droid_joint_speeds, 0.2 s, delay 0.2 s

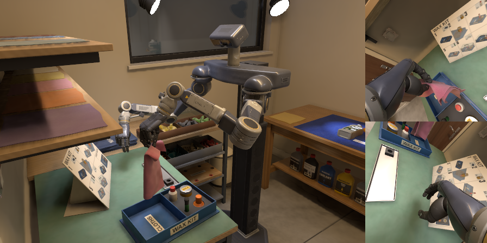R joints 53 50 -47 71 69 -89 -61, 534 -315 923, 0 0 -100, 53 85 0, 40, tips 15 19 125, 24 74 126, 6 75 126, -10 40 66, -22 39 60. L joints 33 87 -65 89 60 -87 40, 577 121 1130, 0 0 -100, -99 16 0, 0, tips 6 -37 124, 23 -47 124, 10 -54 126, -10 -43 56, -22 -42 51. Torso joints 615. Base. Camera 955 988 1576, -49 -80 -35, -85 53 -3

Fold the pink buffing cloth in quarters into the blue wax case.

[0.00, 0.00, 0.00, 0.00, 0.00, 0.00, 0.00, 0.58, 0.000, 0.000, 0.000, 0.000, 0.000, 0.000, 0.000, 0.000, 0.000, 0.000, 0.000, 0.000, 0.000, 0.000, 0.000, 0.17, -0.04, -0.05, 0.09, -0.14, -0.11, 0.30, 1.00, 0.000, 0.000, 0.000, 0.000, 0.000, 0.000, 0.000, 0.000, 0.000, 0.000, 0.000, 0.000, 0.000, 0.000, 0.000, 0.003, 0.000, 0.000, 0.00]
